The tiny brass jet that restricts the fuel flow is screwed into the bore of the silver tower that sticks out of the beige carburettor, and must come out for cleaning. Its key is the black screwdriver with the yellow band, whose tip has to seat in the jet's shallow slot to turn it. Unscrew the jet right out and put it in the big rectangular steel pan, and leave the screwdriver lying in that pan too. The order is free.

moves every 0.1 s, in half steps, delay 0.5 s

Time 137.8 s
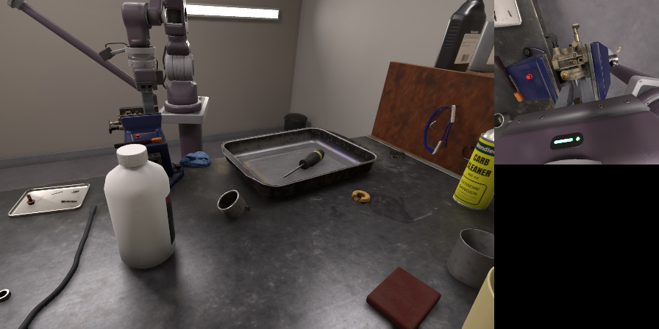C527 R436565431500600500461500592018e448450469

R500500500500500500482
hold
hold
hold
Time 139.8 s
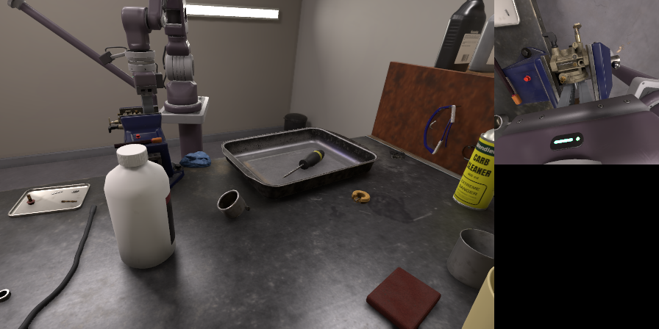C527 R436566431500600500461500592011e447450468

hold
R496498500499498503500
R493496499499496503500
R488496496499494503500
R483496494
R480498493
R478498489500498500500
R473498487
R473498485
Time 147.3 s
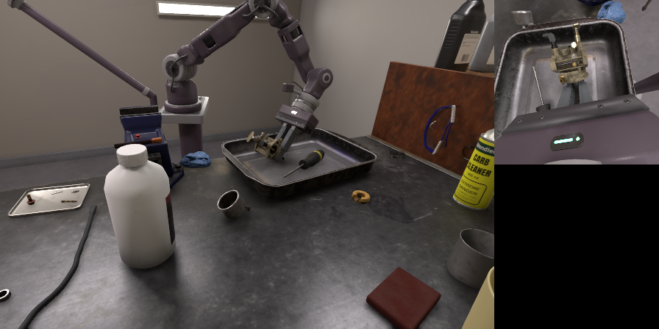C527 R521584426451578461438500578011e511485460

R503476503509500490500e469472482
R504456505516500481500e440450464
R501440504520500475500e420436463
R491430504523502471500
R478426504523504471500
R449430503517504478500
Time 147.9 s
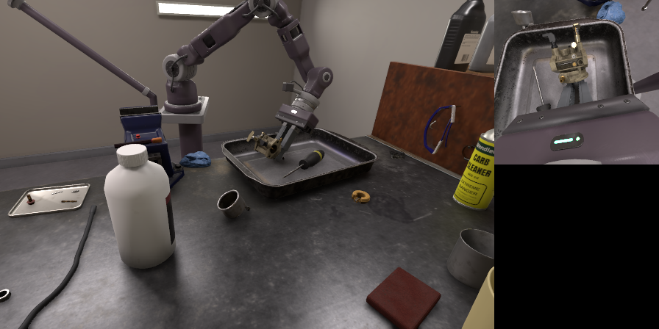C527 R522581426455582465438500578011e509483459

R425436502513506484500
R403442500508508488500
R392448500507508491500
R383454499506510493500
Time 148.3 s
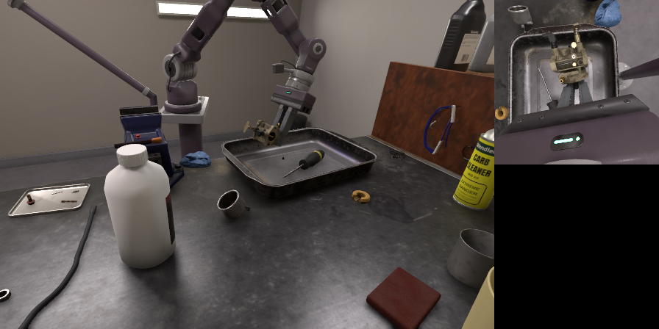C527 R519567427473594479439500579011e490468454

R383458498506510493500
R381462498505510496500
R381464498505508496500
R377466500506510493500
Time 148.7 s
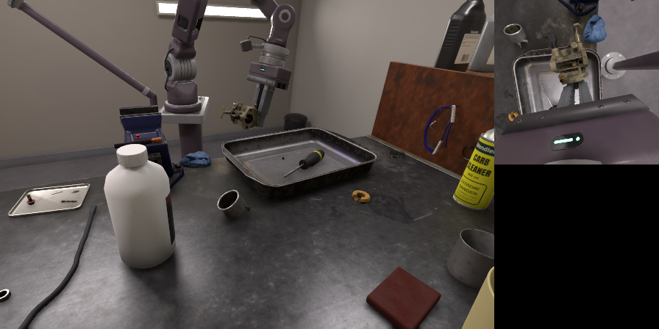C527 R502557427481597485442501582011e469456461

R376470498506510493500
R376476498506510493500
R376480498506510493500
R374484499506510493500
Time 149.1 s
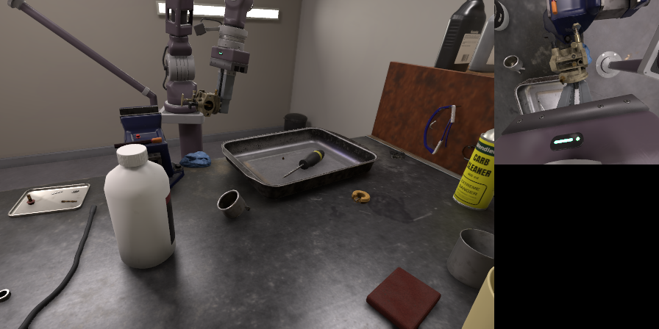C527 R476549427487599490448502585011e454449475

R376488498507510495500
R385498499507508495500
R400508499505508496500
R425520500
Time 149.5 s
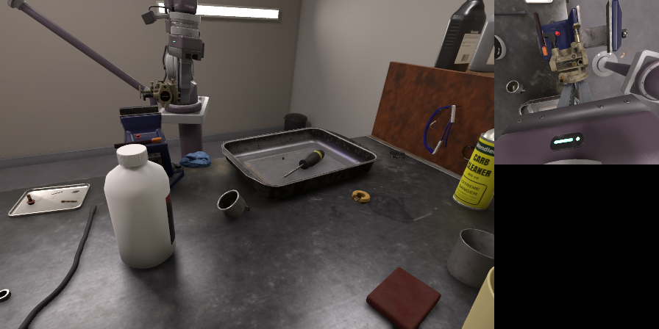C527 R454544427493600494454502589011e449448484

R450526499503504501500
R476526499
R490522497
R497512499
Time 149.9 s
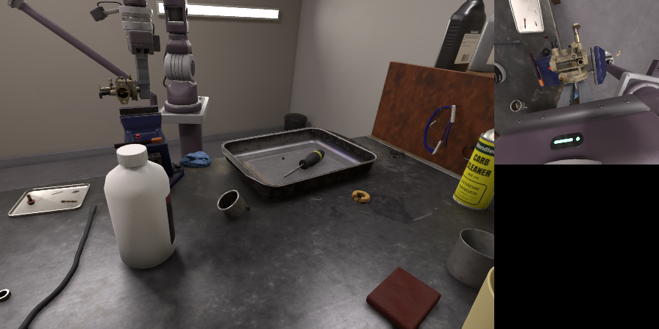C527 R432544426499600499459501591011e446448481

R500504500500500500500
hold
hold
hold
